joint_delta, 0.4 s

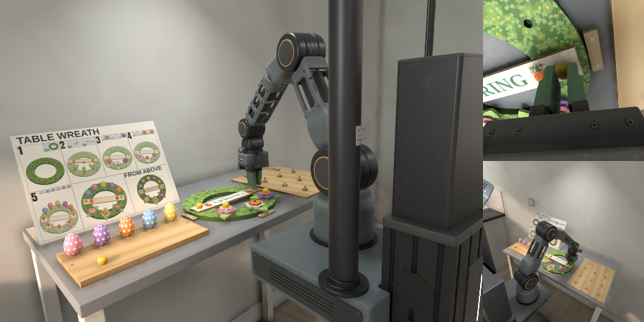R joints 9 22 113 0 46 -4, 470 -63 41, 0 0 -100, -8 -100 0, 12. Torso joints 454. Base. Camera -385 625 347, 78 -58 -21, -61 -79 -6

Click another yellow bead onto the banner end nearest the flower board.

R500511501500488500501 B500500500
